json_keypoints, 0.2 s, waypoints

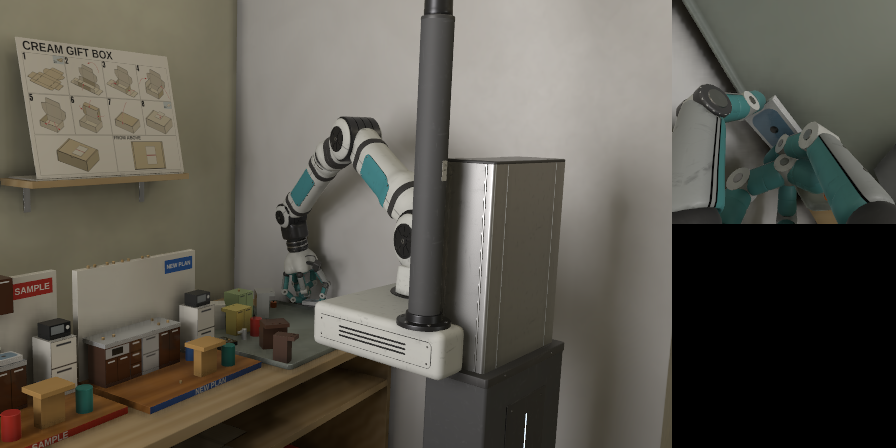R 643 -269 46, -12 -18 -98, 94 29 -17, 41, tips 0 -41 148, -13 3 121, 10 20 135, -9 20 135, 20 7 93. Base. Camera -686 1110 534, 66 -74 -14, -74 -67 3
{"arm": {"points": [657.0, -246.6, 162.7, 614.2, -277.5, 50.7, 671.5, -259.8, 40.5], "thumb": [0.0, -41.3, 147.9], "index": [-13.4, 3.5, 121.0], "middle": [9.6, 19.8, 134.7], "ring": [-9.3, 19.9, 134.7], "little": [19.8, 6.8, 92.8]}, "base": [0.0, 0.0, 0.000]}

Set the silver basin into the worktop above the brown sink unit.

{"arm": {"points": [629.1, -183.9, 211.5, 597.9, -214.6, 97.5, 638.4, -195.2, 90.3], "thumb": [0.0, -24.1, 142.3], "index": [-15.4, 5.0, 119.4], "middle": [9.1, 12.8, 131.5], "ring": [-9.3, 12.8, 131.7], "little": [19.7, 6.3, 93.5]}, "base": [0.1, 0.1, -0.001]}
